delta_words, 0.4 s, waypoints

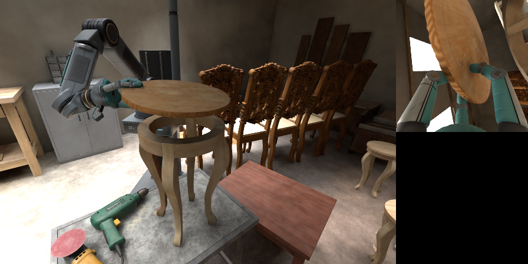R -177 105 561, 96 -25 -11, 22 48 85, 8, tips 0 -6 144, 20 13 146, -5 3 143. Camera 1279, 0 41 91, 100 0 0

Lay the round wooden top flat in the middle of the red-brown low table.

R right 144 up 43 away 45 ccw 1 tipleft 1 open 10t500520486i466479477m524487479
